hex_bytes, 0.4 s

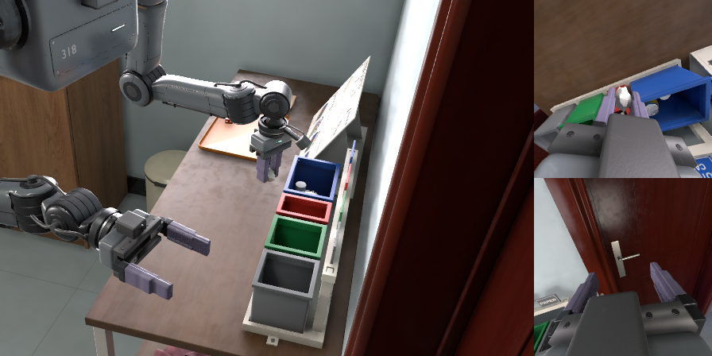R -70 629 615, 90 4 -44, -44 0 -90, 94. L 75 835 1153, 0 100 1, 72 -1 69, 28. Base. Camera 1797, 5 59 80, 100 -9 0

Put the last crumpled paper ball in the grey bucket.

80080080080080080000035F4C07C67F6817C6CCAF800800800
